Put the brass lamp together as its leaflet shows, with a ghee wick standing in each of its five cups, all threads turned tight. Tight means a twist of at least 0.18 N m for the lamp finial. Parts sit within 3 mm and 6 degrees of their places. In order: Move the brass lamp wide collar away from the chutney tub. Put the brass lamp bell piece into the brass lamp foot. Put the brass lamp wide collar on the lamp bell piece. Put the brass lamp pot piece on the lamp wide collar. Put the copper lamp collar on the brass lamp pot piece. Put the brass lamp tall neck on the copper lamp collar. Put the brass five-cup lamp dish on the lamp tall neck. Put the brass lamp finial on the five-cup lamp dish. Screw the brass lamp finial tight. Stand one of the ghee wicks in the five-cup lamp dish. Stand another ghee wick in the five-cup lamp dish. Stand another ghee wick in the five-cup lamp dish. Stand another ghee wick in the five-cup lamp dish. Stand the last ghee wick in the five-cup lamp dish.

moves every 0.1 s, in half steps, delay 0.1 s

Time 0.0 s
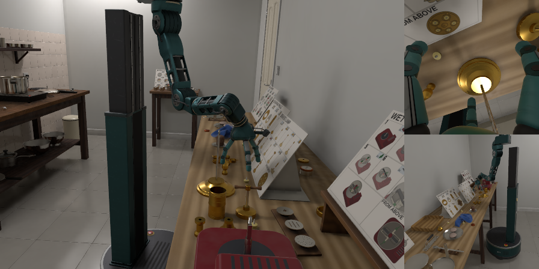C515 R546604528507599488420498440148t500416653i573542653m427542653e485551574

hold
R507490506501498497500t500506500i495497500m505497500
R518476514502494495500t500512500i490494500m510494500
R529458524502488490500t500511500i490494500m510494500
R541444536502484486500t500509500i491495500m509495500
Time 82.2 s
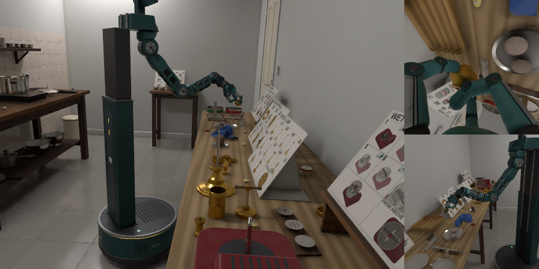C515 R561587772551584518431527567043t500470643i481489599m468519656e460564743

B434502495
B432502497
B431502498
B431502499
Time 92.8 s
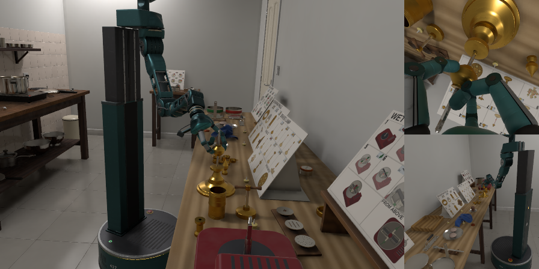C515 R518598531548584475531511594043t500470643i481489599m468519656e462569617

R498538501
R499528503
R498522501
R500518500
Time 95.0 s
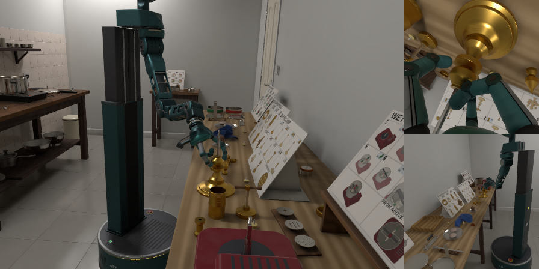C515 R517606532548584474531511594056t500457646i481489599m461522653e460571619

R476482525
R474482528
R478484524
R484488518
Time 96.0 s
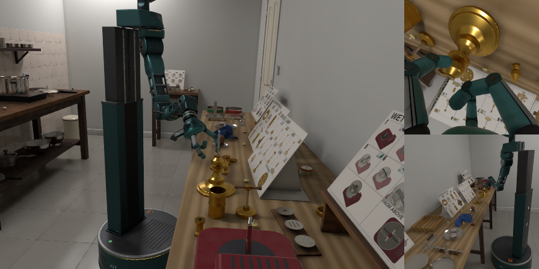C515 R511601539548584474532511594056t500457646i481489599m461522653e456575625

R511504546502494504500t500479507i545526554m510494500
R517506569503490505500i543525544m511494500
R522506587503486507500t500495500m505497500
R522508598503484507500t500497500m505497500
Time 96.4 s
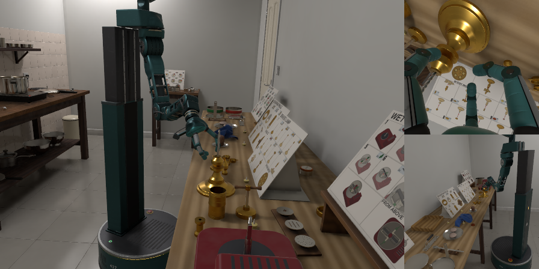C515 R514602551547586478526511596065t500436653i521512651m470517653e455578632

R522508602505482506500t500499500
R521506605506480508500t500506499
R521504605506478508500t500512500
R519502604505476506500t500516500
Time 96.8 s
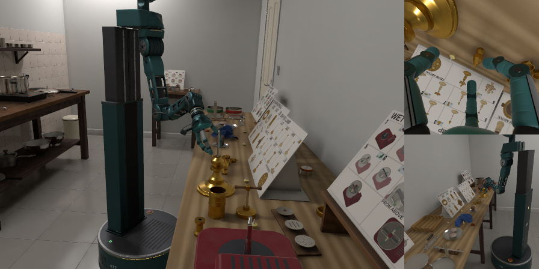C515 R519604574544589487512509599065t500437653i526515653m474515653e452581642

R519502604503474507500t500514500
R517502605503474507500t500512500
R517502605505472506500t500512500
R515502606505472506500t500512500
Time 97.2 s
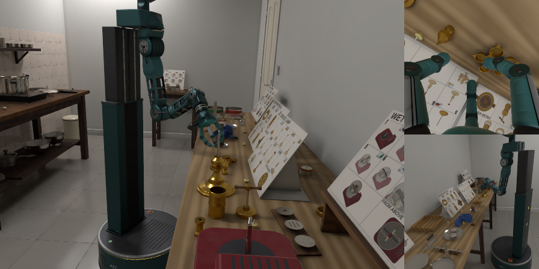C515 R522604597541591497493507599054t500455653i526515653m474515653e448582650

R513502607505470506500t500513500
R512500605503468505500t500503499i496498499m504498499
R511500606503468505500t500508497i487492495m513493495
R509500607504468505500t500502499i499499499m501499499
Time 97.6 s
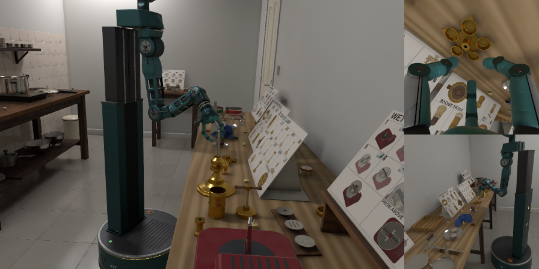C515 R525604621536593507470505595044t500466652i525514652m476514652e444583654

R506502606504466505500t500503501i504502501m496502501
R506500606503466505500
R504500607503466505500
R504500607503466505500
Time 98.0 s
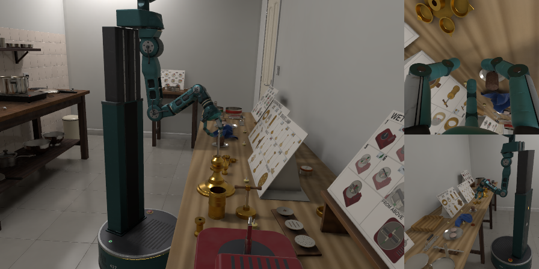C515 R526605645529594516447502585042t500469653i525514652m475514652e443583656

R502500607502466504500
R502500607500464504500
R500502606500464504500
R500502606499466503500
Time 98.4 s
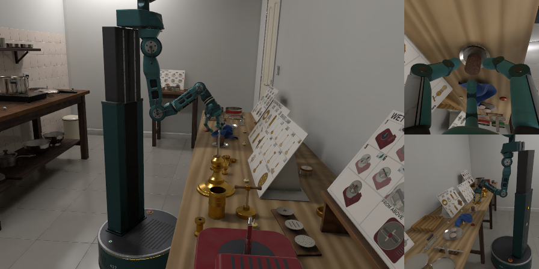C515 R526605668520595522427500568043t500470653i526515652m474515652e446583659

R498502607497466504500
R498502607497466504500
R498502607496466502500
R496502608494468501500
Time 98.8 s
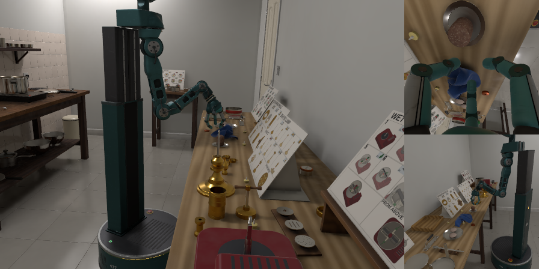C515 R526605692512597523412499547043t500470653i526515652m474515652e451582664

R494504609492468502500
R492504608492468502500
R491504606492468502500
R489504607489470501500
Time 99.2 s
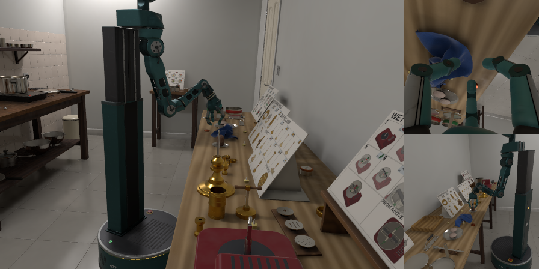C515 R524606716506598518403501524043t500470653i526515652m474515652e458579675

R486506606489470501500
R483506608489470501500
R479506605488470499500
R477506600487472500500
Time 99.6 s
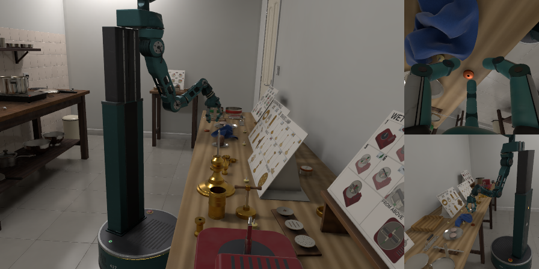C515 R521608739501600510400501501043t500470653i526515652m474515652e462573689

R476506589487476502500
R480506569491480500500
R484504545496486500500
R492502521
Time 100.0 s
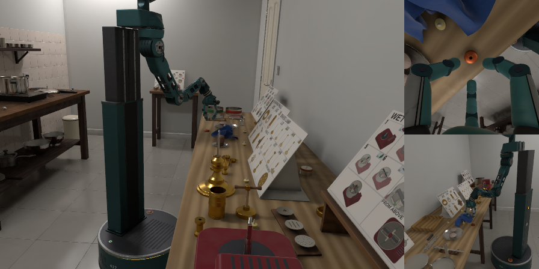C515 R516609757500600500401500484043t500470653i526515652m474515652e464567700

R498500505500498500500
hold
hold
R499522498
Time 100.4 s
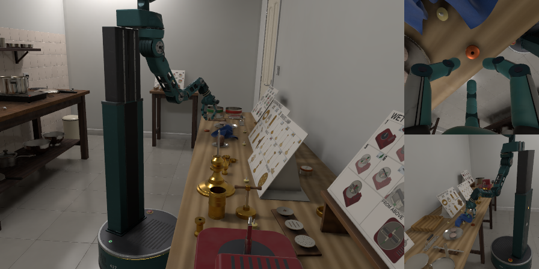C515 R515609758500600500402500482043t500470653i526515652m474515652e464566701

R499546498
R498564496
R496570497
R496560497
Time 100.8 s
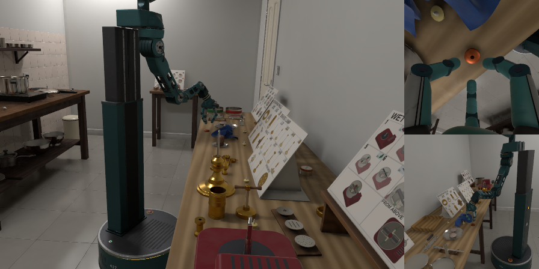C515 R515620758500600500402500482043t500470653i526515652m474515652e462568699

R500544500
R500532500
R500524500
R500514500
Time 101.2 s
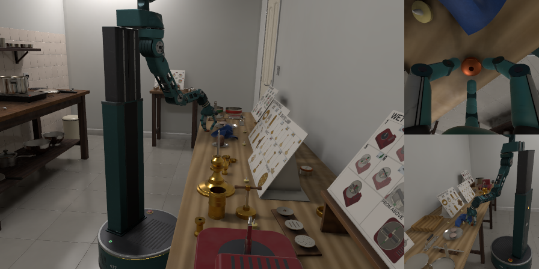C515 R515630758500600500402500482043t500470653i526515652m474515652e462568699

hold
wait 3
R499500498
hold
hold
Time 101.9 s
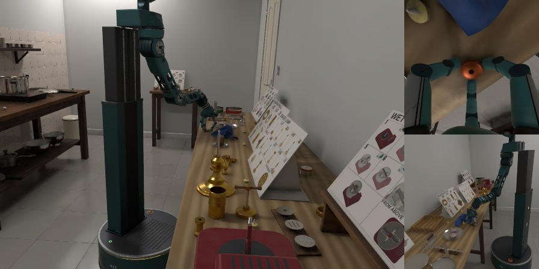C515 R515631758500600500402500482043t500470653i526515652m474515652e462568699

hold
Rt500506500i495497500m505497500
Rt500512500i491495500m509495500
Rt500507497i492495497m508495497
Rt500515493i482490490m519489490
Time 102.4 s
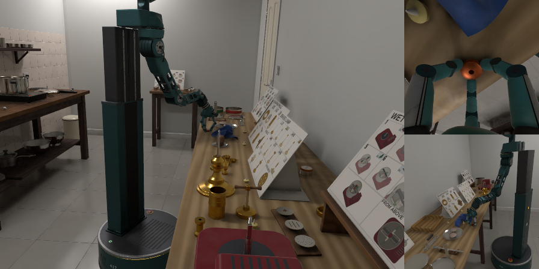C515 R515631758500600500402500482033t500475653i521512653m478513653e462568699

Rt500523487i472484481m529483480
Rt500525487i471483481m531482480
R500486500i472484482
R500466500
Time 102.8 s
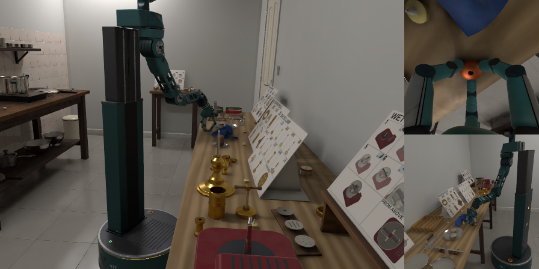C515 R515630758500600500402500482030t500476652i519511650m479512651e462568699

R500450500m530482480
R500438500m530482480
R503434488498502501500
R510436469494504501500
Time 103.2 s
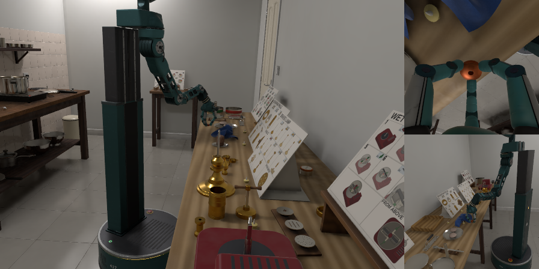C515 R515617757500600500402500483030t500476652i519511650m479512651e462568698

R519448442491506500500
R527464418486510498500
R530478404484514499500
R530482401484516499500i473485483m530482480
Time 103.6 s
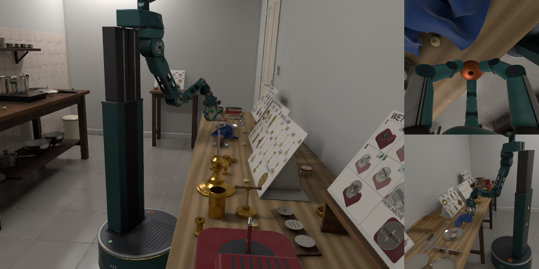C515 R520608741501600491401500490030t500476652i519511650m479512651e464570693

R529486398484516499500
R527488399486516498500m530481480
R524488398487518500500m530481480
R522486397487518500500m529481480
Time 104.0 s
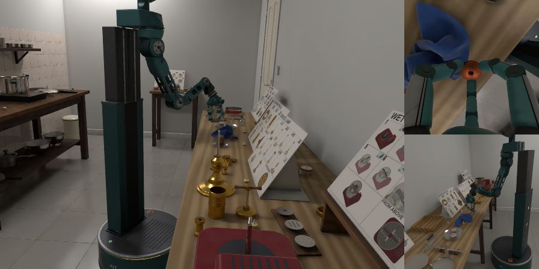C515 R526606718500598481400500503030t500476652i519511650m479512651e465573686

R520486397487518500500m529481479
R517486397488520499500m529481479
R515484396489522501500m529481479
R513482396489522501500m529481480
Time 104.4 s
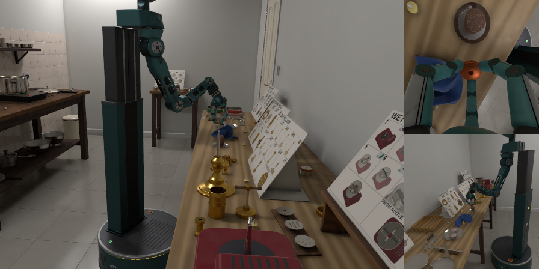C515 R529602694496596473402501518030t500476652i519511650m479512651e466575678

R511480397491524500500m529481480
R510478396493524499500m529481480
R508478396493524499500m529481480
R506476397495526498500m529481480
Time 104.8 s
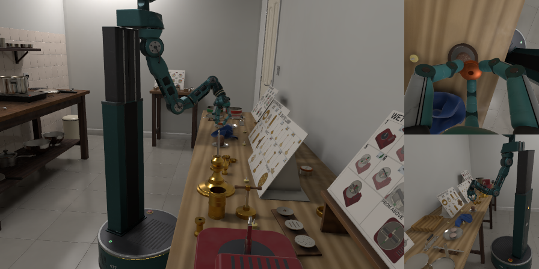C515 R531598671491595470406503535030t500476652i519511650m479512651e468576671

R506474395495528498500i474484484m529480480
R506474395496528497500m529480480
R506474397498528496500m529480480
R506472397498528496500m529480480
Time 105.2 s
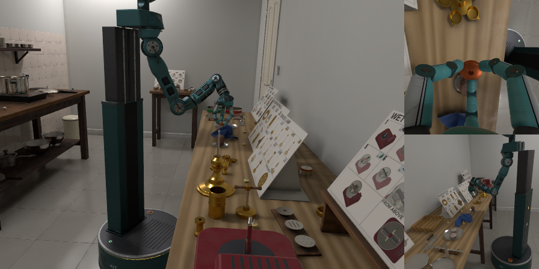C515 R532592649487595471416505554030t500476652i519511651m479512651e472575664

R506470397498528496500m529480480
R506472397501528497500m529480480
R508472396503528496500m529480480
R508472396502528495500m529480480
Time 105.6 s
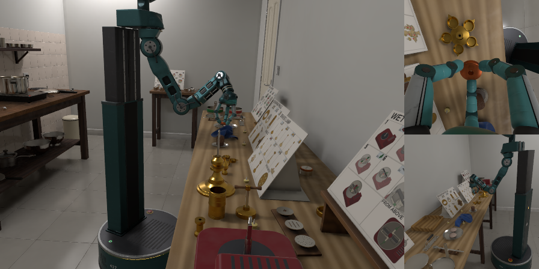C515 R534586626483595475430506571030t500476652i519511651m479512651e479572655

R506472395502528495500m529480480
R504472396504528494500m528480480
R504474396506526495500m528480480
R501474395506526495500m528479480
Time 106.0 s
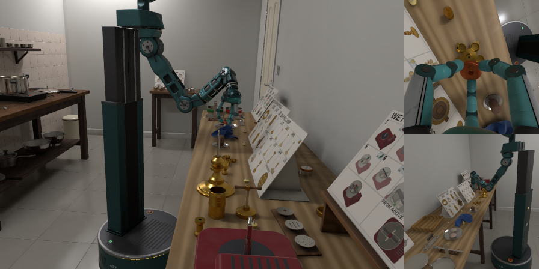C515 R535580603482597483447505585030t500476652i519511651m479512651e486566642

R497474395506524495500m528479480
R495476396506524495500m528479480
R492476395506524493500i474484484m528479480
R488476395506522493500i474484484m528479480
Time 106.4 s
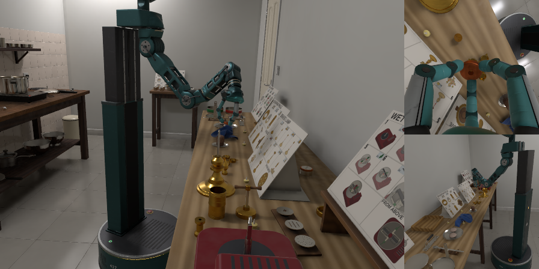C515 R534575580483598492464502593030t500476652i519511651m479512651e490557627

R481476396506520493500i474484484m528479480
R480476397505520491500i474484484m528479480
R476476398504520489500i474484484m528479480
R472474400503518488500i474484484m528479480
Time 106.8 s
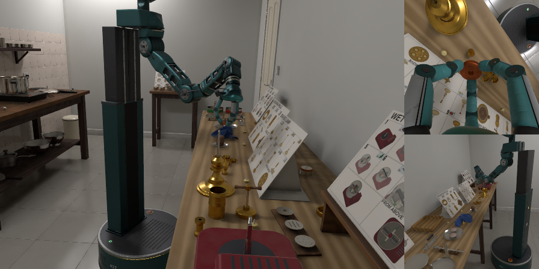C515 R529570557489599499479499598030t500476652i519511651m479512651e489548612

R472472405503516488500t499525487i474484484m528479480
R473472411500516487500i474484484m528479480
R475476425498512487500i474484484m528479479
R480480445498508490500i474484484m528479479
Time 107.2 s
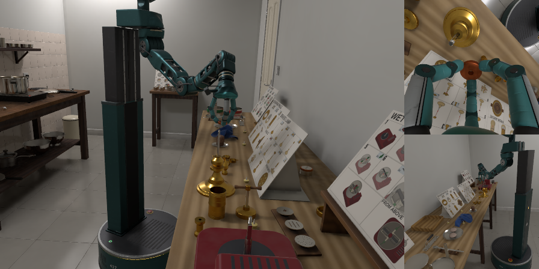C515 R524565538498600501490499600030t500476652i519511651m479512651e485538599

R489486468497506495500i474484484m528479479
Ri475484484m528479479
R500498500497500499500i475484484m528479479
Ri475484484m528478479
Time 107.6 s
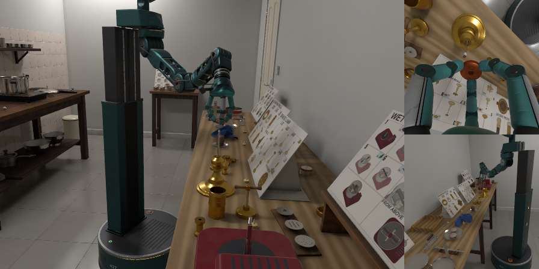C515 R522563534501600500493500600030t500476652i519511651m479512651e484536597

Ri475484484m528478479
R498504492499500498500i475484484m528478479
R494510478497500495500m528478479
R492516475m528478479
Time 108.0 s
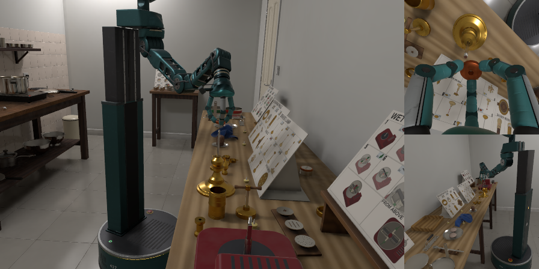C515 R522564532502600499493501600030t500476652i519511651m480512651e483537597

R494520483498498496500m528478479
R498518492t499525486m528478479
R499516498i475485485m528478479
R500512500i475485485m528478479
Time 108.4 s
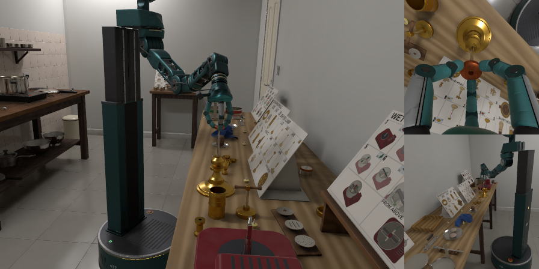C515 R521569529504600498492502600030t500476651i519511651m479512651e481538596

R500512500t499525487i475485485m528478479
R500510500i475485485m528478479
Ri475485485m528478479
Ri475485485m528478479
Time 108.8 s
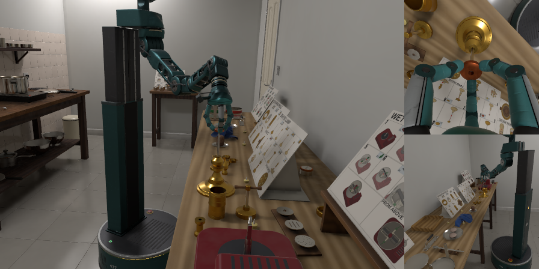C515 R521571529504600498492502600030t500476651i519511651m479512651e481539597

Ri475485485m528478479
Rt499525487i475485485m528478479
R501510502t499525487i475485485m528478479
R500530500i475485485m528478479
R500546500t499524487i475485485m528478479
R499564503503500501500t499524487i475485485m528478479
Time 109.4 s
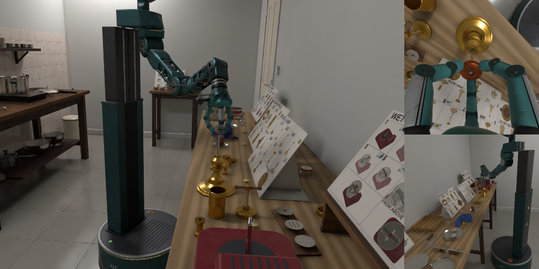C515 R521574529504600498492503600030t500476651i519511651m479512651e480541598

R502566499t499524488i475485485m528478479
R500558500t499525487i475485485m528477478
R499548503t499525487i475485485m528477479
R499538503t499525487i475485485m528478479
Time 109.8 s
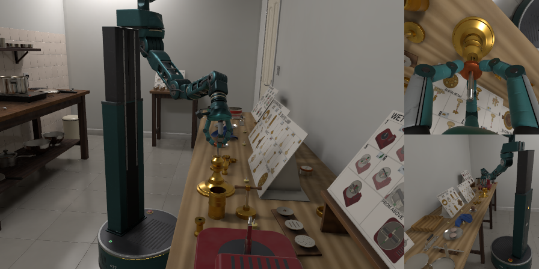C515 R521588529504600499492501600030t500476651i519511651m479512651e479545599

R501528502t499525487i475485485m528478479
R500524500i475485485m528477479
R500518500t499524487i476485485m528477478
Rt499525487i476485485m528477479
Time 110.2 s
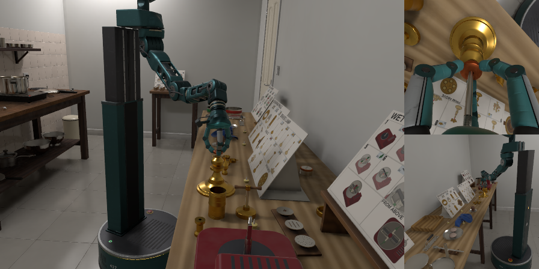C515 R521594529504600499492501600030t500476651i519511651m479512651e478546600

Rt499525487i476485485m528477479
Rt499525487i476485485m528477479
Rt499525487i476485485m528477479
Rt500513495i487492494m515488492
Rt500499500i499500500m501500500
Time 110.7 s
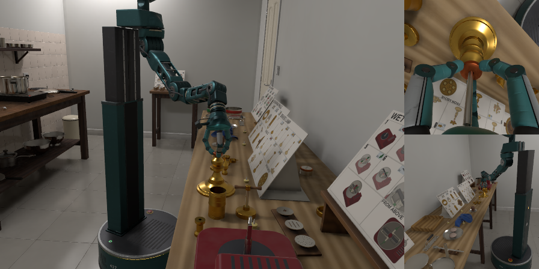C515 R521595529504600499492502600030t500476651i520511651m479512651e478546600

Ri501500500m499500500
Rt500499500i501501500m499500500
Rt500499499i501501499m499500499
Rt500498499i501501499
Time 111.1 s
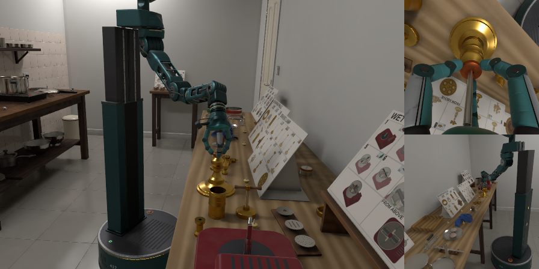C515 R521595529504600499492502600035t500474652i522512652m477513652e478546600

Rm499500499
hold
R501490502t500501500i501501500
R501470502t500499501i503501501m498501501
R500450500i503502501
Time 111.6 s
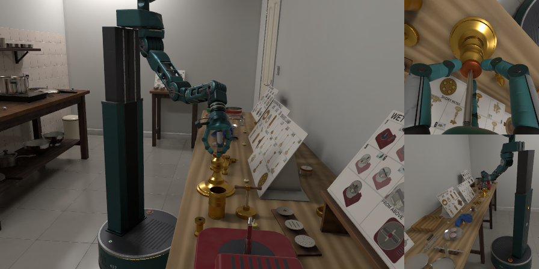C515 R521593529504600499492502600037t500473651i523513651m476514651e479545600

R500440500t500498501m498501501
R500432500500500500500i502501501
R500420500499500498500t500499501
R496408502496500497500
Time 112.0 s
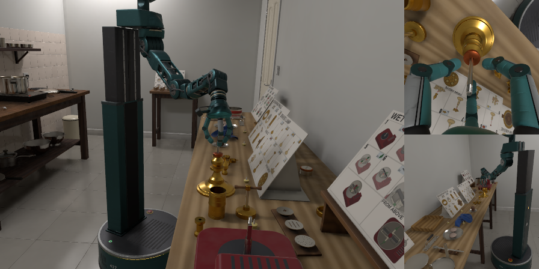C515 R521579529504600498492502600042t500471652i526515652m475515652e480542598

R493400508496498497500
R489412523497500493500
R484438545493504486500
R489484565491508482500
